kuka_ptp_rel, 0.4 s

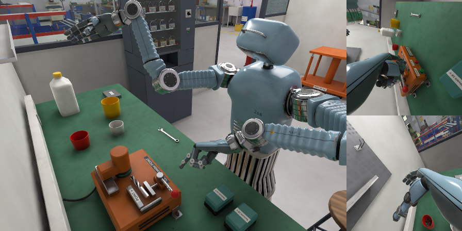R joints 94 25 47 85 -34 -90 55, 621 -485 560, 90 27 -35, 24 -96 -12, 108, tips 16 23 126, 25 155 127, 7 155 127, -11 156 122, -28 156 103. L joints 93 79 -89 141 44 -40 13, 458 60 162, 58 27 -77, -24 96 16, 0, tips 34 -119 86, 32 -166 127, 6 -63 69, -9 -58 63, -21 -58 56. Torso joints 383. Camera 803 415 702, -49 -69 -53, -81 58 -2

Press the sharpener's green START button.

END
